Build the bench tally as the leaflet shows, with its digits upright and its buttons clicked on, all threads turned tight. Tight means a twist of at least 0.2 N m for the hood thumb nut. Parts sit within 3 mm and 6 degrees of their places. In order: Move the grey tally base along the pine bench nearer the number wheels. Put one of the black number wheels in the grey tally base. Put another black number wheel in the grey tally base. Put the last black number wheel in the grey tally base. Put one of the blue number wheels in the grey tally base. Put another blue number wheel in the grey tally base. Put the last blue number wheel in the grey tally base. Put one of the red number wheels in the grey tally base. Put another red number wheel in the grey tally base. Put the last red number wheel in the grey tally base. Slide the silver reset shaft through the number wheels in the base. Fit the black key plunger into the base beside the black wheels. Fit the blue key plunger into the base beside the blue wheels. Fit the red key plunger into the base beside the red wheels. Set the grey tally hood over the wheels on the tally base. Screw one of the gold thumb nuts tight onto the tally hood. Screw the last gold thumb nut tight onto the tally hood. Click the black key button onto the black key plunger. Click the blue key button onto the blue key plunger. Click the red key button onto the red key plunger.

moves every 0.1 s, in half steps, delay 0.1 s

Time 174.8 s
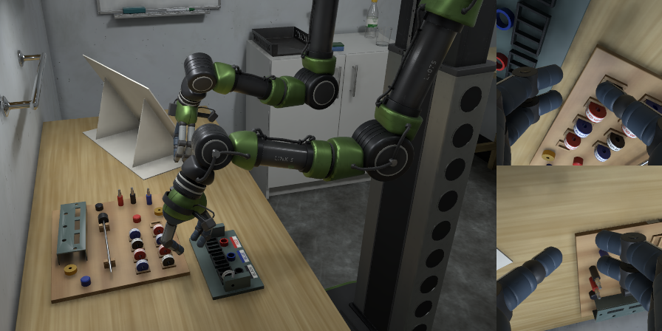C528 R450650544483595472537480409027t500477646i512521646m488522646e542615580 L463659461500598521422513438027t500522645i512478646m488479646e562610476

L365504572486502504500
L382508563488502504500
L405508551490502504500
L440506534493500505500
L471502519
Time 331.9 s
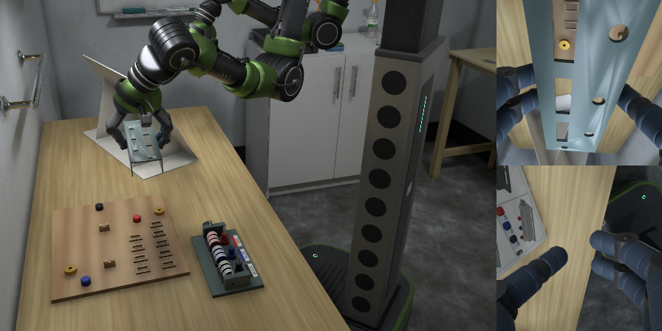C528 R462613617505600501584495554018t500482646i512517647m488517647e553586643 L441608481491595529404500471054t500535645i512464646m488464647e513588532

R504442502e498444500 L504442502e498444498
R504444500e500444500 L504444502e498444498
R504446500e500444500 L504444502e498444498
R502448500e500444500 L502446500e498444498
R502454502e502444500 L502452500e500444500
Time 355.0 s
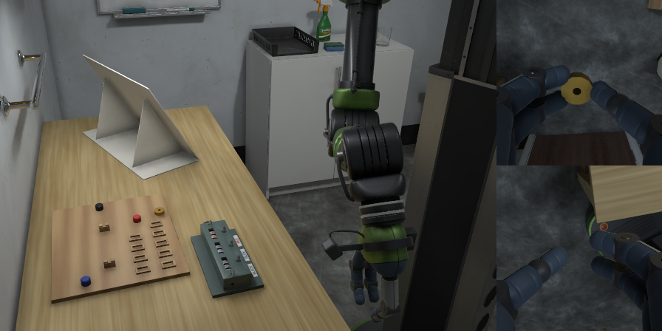C528 R546634388501600505476495597018t500482646i512517647m488517647e550607484 L682649294500600500515500401016t500517645i512484647m488484646e646600391

hold
hold
hold
hold
hold
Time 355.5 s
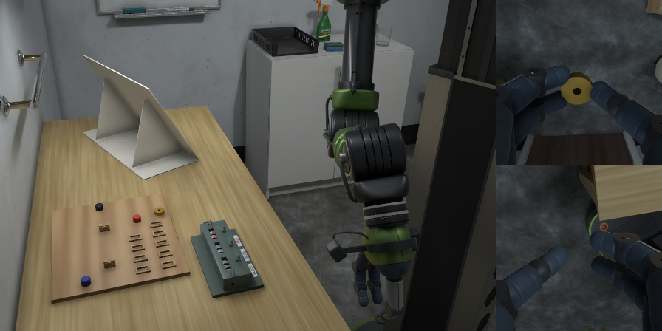C528 R545634389501600505476495597018t500482646i512517647m488517647e550607484 L682649294500600500515500401016t500517645i512484647m488484646e646600391

hold
hold
hold
E491501
E467505
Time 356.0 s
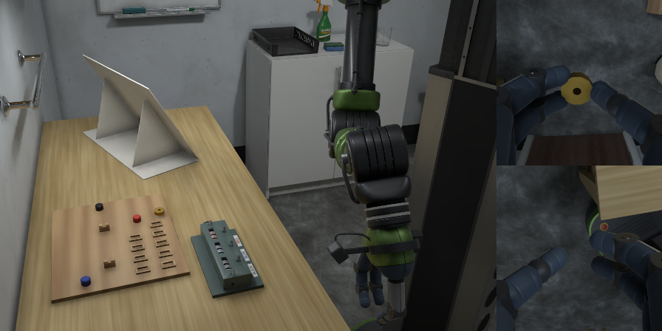C528 R546634388501600505476495597018t500482646i512517647m488517647e550607484 L682649294500600500515500401016t500517645i512484647m488484646e646600391

E433510
E401516
E379519
E371520
E379519
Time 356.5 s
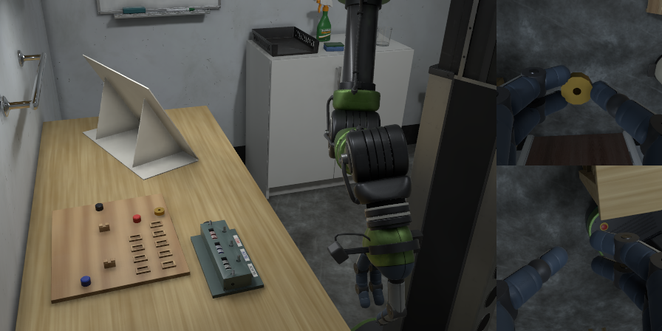C528 R546634388501600505476495597018t500482646i512517647m488517647e550607484 L683649294500600500515500401016t500517645i512484647m488484646e646600391

E402515
E437510
hold
hold
hold
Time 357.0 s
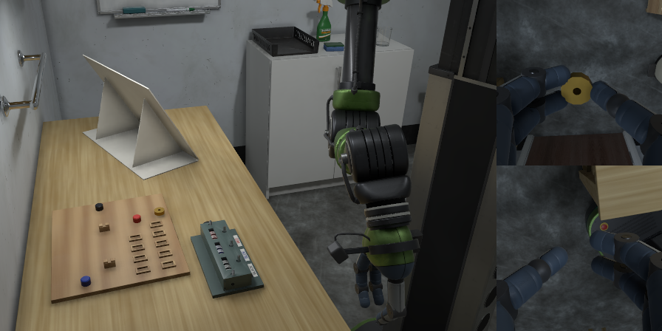C528 R546634388501600505476495597018t500482646i512517647m488517647e550607484 L683649294500600500515500401016t500517645i512484647m488484646e646600391

hold
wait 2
R485494525498500501500t500503500i500497500m500497500 L484490506496504499500
R468488549495498505500t500506500i500495500m500495500 L466482511491508495500
R446486583492498506500i500494500m500495500 L438472522485512494500
R429488607489498509500t500503499i500497499m500498499 L416466535481516493500
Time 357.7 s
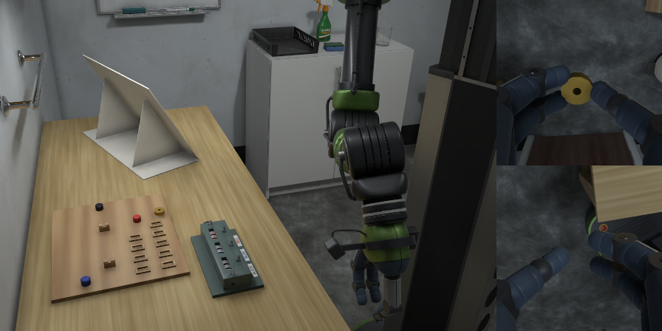C528 R543633392499600503476497597011t500485646i512514647m488514647e550609489 L680647294501600497513497401016t500517645i512484647m488484646e643603395

R418494623489498509500t500506497i500495498m500495498 L398470546483518495500
R415502628489496511500t500501500i500499500m500499500 L387476554485520496500
R412508629489496511500 L381484560488522497500
R412512629489496511500 L377488563490524497500
R413514627487498511500 L373490568492526498500
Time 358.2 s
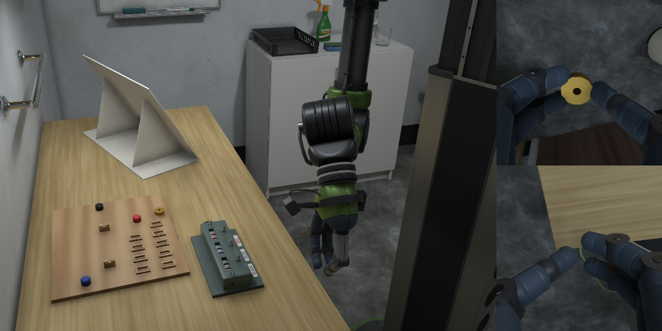C528 R526633416493600495474503596005t500488645i512511647m488511646e552613513 L658643304504599486500486401016t500517645i512484647m488484646e633610412

R414516630487498511500 L370492572494528498500
R414516630489498511500 L366494577494532498500
R414516630489498511500 L363496580496534501500
R412516629489498511500 L360496586498536501500
R412516629488496513500 L357498589499538502500
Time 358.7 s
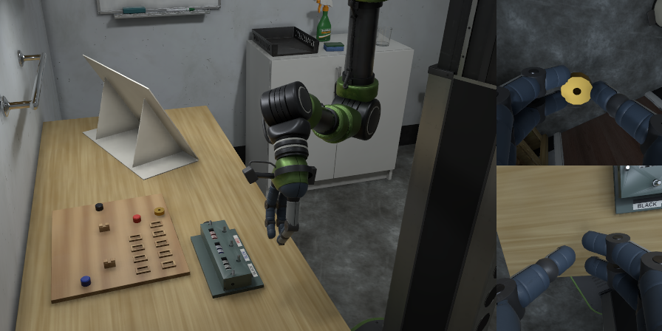C528 R508636441486598486472510595006t500488646i512511647m488511646e564613529 L631642318502598481479482404016t500517645i512484647m488484646e627614430

R413516627488496513500 L356498593500540500500
R415518628488496513500 L355500597502544501500
R415526626489498511500 L354500600502546501500
R416538624489498511500 L353500604502550501500
R422556617489498511500 L351502610502552501500
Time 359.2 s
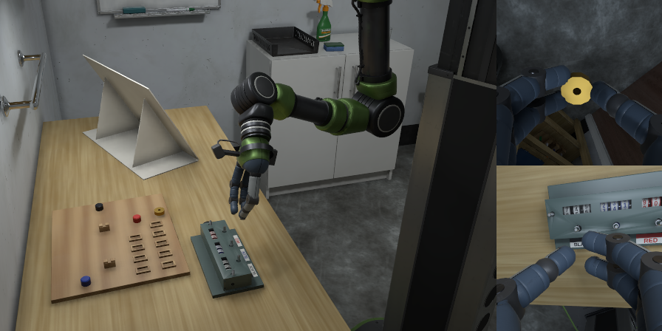C528 R490640467479595477468516594006t500488646i512511647m488511646e574611526 L602641336497598481452482414016t500517645i512484647m488484646e628613445

R427574606488498513500 L350502614502556501500
R440578589489498511500 L351502618504558501500
R454570568491498510500 L353500619504560501500
R471548544 L355500624502560501500i500506498m500507497
L357500624502560501500
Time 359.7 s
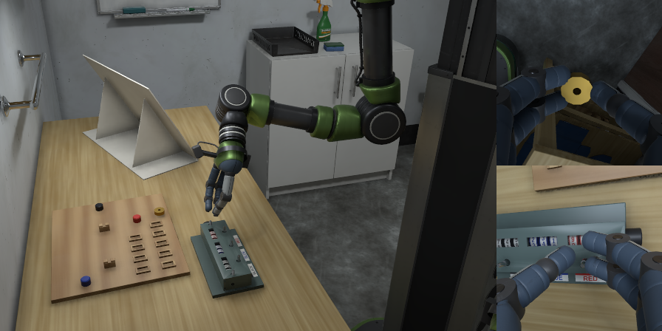C528 R477654485473591468466521591006t500488646i512511647m488511646e572612519 L572642359492598485423484439016t500517645i512484647m488484646e635612449

L361500627501560502500
L363500628501560502500
L367500629501558502500
L369498628501556502500
L373498627501552502500
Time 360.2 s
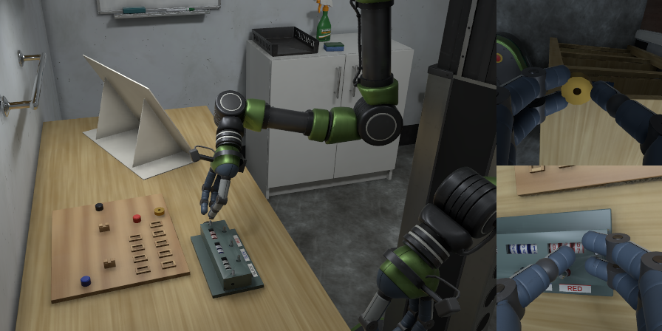C528 R475656487472591468465521591006t500488646i512511647m488511646e571612519 L544642384486598489405484474016t500517645i512484647m488484646e636613442

L378498626501550502500
L382500625499548502500
L385500624500544500500
L390500621502542501500
L392500619502538499500
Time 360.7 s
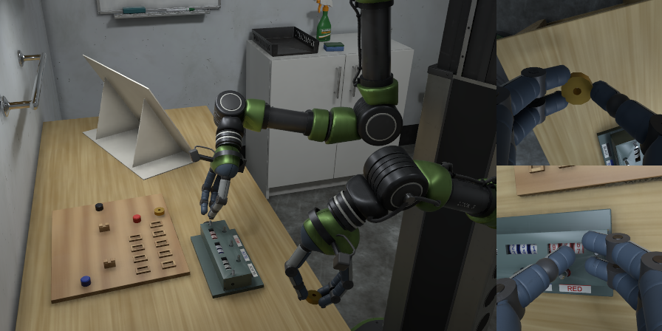C528 R475656487472591468465521591006t500488646i512511647m488511646e571612519 L520642409483598493402484507016t500517645i512484647m488484646e624614435

L397500617502536499500
L400502613501534496500
L407508611502530494500
L414514607503528490500
L426530602502526486500
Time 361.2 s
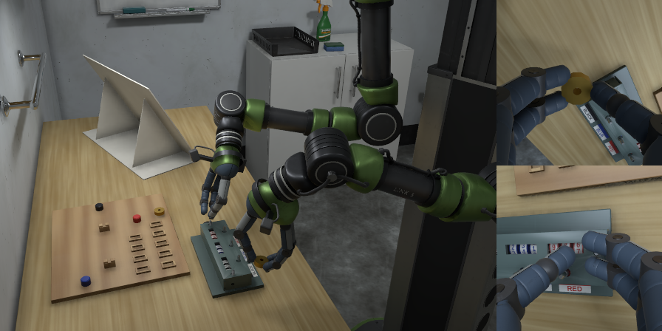C528 R475656487472591468465521591006t500488646i512511647m488511646e571612519 L499643432486599498406487530016t500517645i512484647m488484646e605611434

L440542595501524482500
L458548576501520482500
L476544556501514482500
L489532532
L497518518500504492500
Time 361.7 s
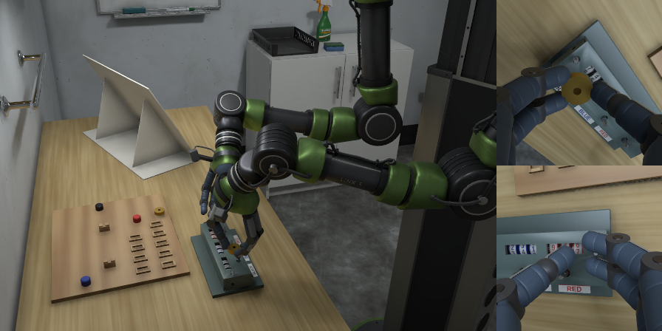C528 R475656487472591468465521591006t500488646i512511647m488511646e571612519 L489652448498600500410498543016t500517645i512484647m488484646e591607437

Lt500494498i500504499m500504498
hold
L502500501
hold
hold
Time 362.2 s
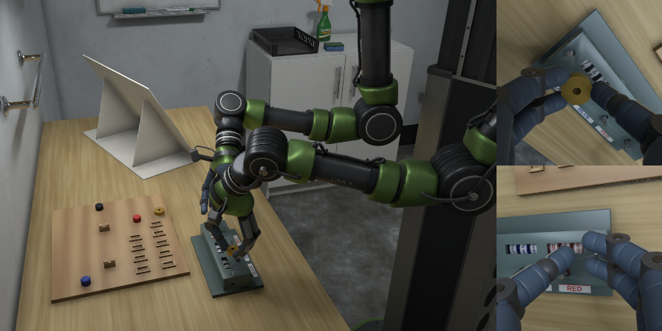C528 R475656487472591468465521591006t500488646i512511647m488511646e571612519 L489654450501600500410501544016t500517645i512484647m488484645e590606438

hold
hold
hold
R505498497 L505498497
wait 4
R506508493 L506510493497500503500
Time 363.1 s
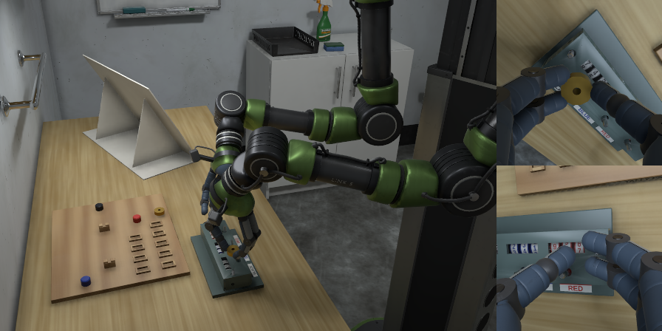C528 R476656486472591468465521591006t500488646i512511647m488511646e572612519 L489654450500600500410501544016t500517645i512484647m488484645e590607437

R508518488500498500500 L510520488495500505500
R508518488 L511520489494500507500
L508514492
L505506495
R502500499
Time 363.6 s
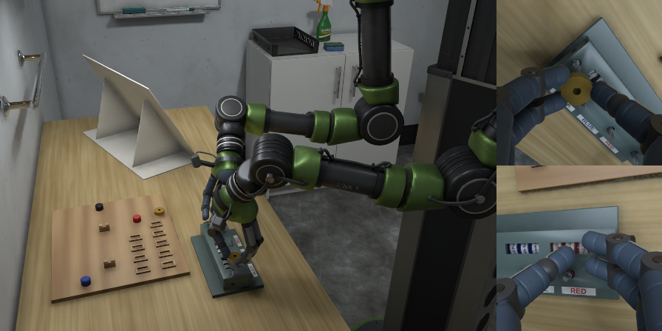C528 R476659485472591468465521591006t500488646i512511647m488511646e572612520 L490657448497600497410499544016t500517645i512484647m488484645e593608437

hold
hold
hold
R502502499 L498504491498500499500
R502508499 L497508482
R502512499 L497512482
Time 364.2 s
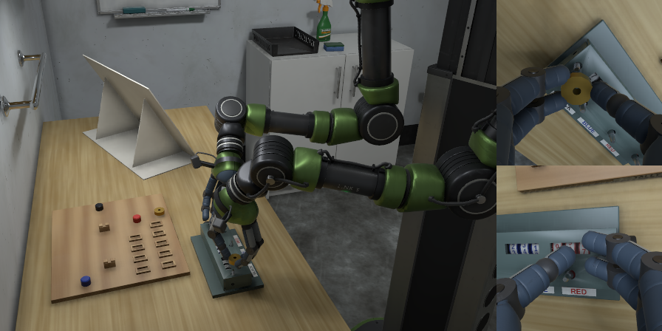C528 R476659485472591468465521591006t500488646i512511647m488511646e572612520 L490658447498600496410500544016t500517645i512484647m488484645e593608437

R502514499 L499514489
R502512499 L501514496
R502512501 L502514501i500505498m500504499
R502512501 L502514501
R502512501 L502514501
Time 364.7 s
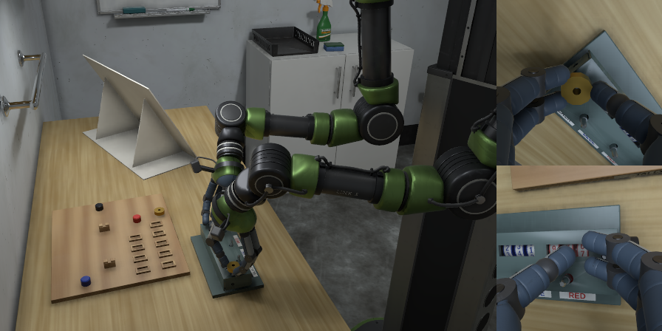C528 R476662484472591468464521591005t500488646i512511647m488510646e572612520 L489661445498600496410500544016t500517645i512484647m488484646e593607437

R504512499
R504510499m500502502
Rm500504503 L502502501
Lt500493498i500506499
Rm500506504
Rm500507505 Li500507498m500505499
Rm500508505 Lt500493497
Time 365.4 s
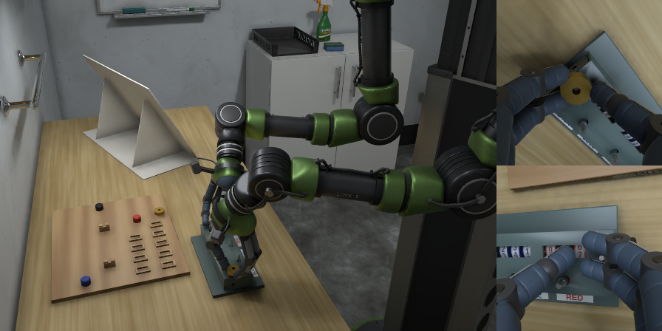C528 R476662485472591468464521591004t500488646i512511647m488507645e572612520 L489662445498600496410500544016t500516645i512484647m488484646e592607437

R505510497m500509505 Lt500497499i500504499m500503499
R503514497m500510505 Lt500501500i500499500m500500499
R503518497m500511505 Lt500502500i500498500m500498500
R502522499m500512505 Lt500503500i500497500m500497500
Rm500514506 L508500517502500499500t500504500i500496500m500496500
R505520497m500515507 L520500539507500496500
Rm500517508 L507500535507500496500i500498500m500499500
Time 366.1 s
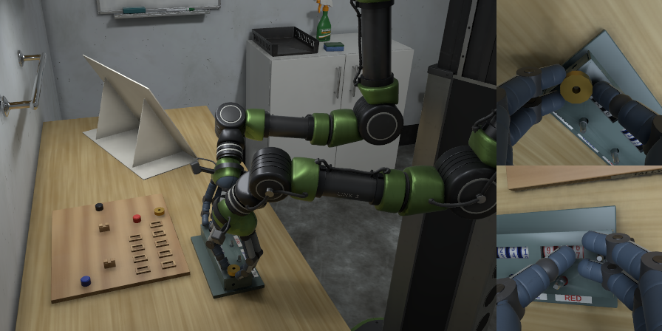C528 R476663485472591468464521591003t500488646i512511647m488505643e571612520 L490662447498600497410500544024t500520645i512479647m488480646e593608437

Rm500519508 L474500505m500501500
Rm500520508 L457500459i500500499
Rm500521509 L464498419
Rm500522509 L498498431502500501500i500508498
Rm500524509 L537498473
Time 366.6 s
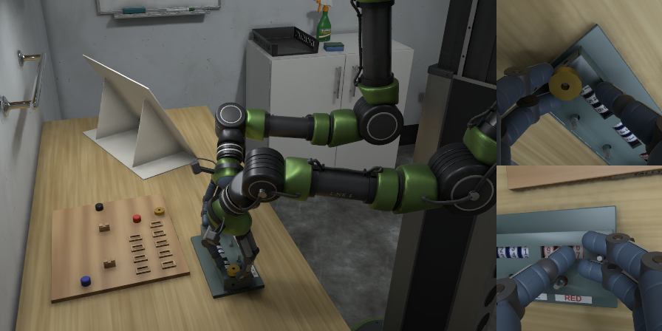C528 R476663485472590468464521591003t500488646i512511647m488505644e571612520 L487662443500600499410501544030t500522645i512475647m488475647e589606435

Rm500525509 L552500531i500502500m500506499
Rm500526509 L539500577t500501500i500499500m500501500
Rm500527509 L502500567i500499500
Rm500528509 L461500522t500496499
Rm500529509 L446498464t500499500m500498501
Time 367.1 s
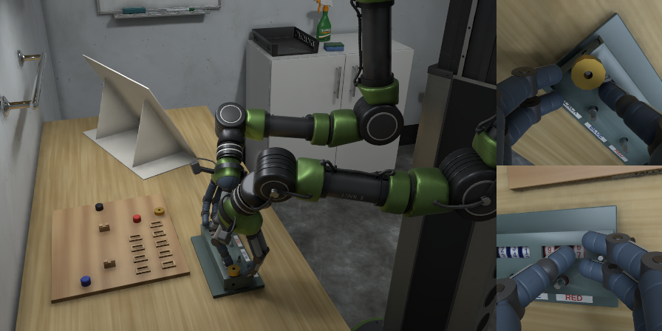C528 R476663485472591468464521591003t500488646i512511647m488506644e571612520 L492662450500600500410500544028t500523645i512477647m488480646e592607437

Rm500530509 L460500420
Rm500531509 L497500431i500507499
L537500473
Rm500532509 L553502533i500502500m500504499
L539500577
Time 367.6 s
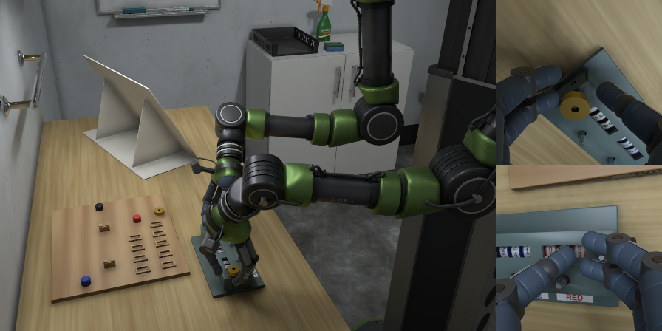C528 R476662485472591468464521591004t500488646i512511647m488507644e571612520 L488662441500600500410500544029t500523646i512478647m488477647e590607435

Rm500532509 L502500569
Rm500533508 L460500524t500496499
L446498464
Rm500534508 L460500420
L497500431
